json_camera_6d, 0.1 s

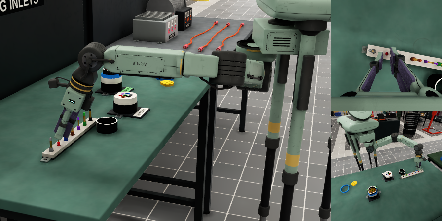R -298 61 1393, -42 83 36, 12 -35 93, 18. Base. Camera 1460, 2 -94 -35
{"arm": {"position": [-0.298, 0.061, 1.393], "rotation": [-0.898, -0.438, -0.049, 0.119, -0.348, 0.930], "gripper": 0.018}, "base": [0.000, 0.000, 0.000]}

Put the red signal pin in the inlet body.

{"arm": {"position": [-0.297, 0.061, 1.393], "rotation": [-0.898, -0.438, -0.048, 0.120, -0.348, 0.930], "gripper": 0.000}, "base": [0.000, 0.000, 0.000]}
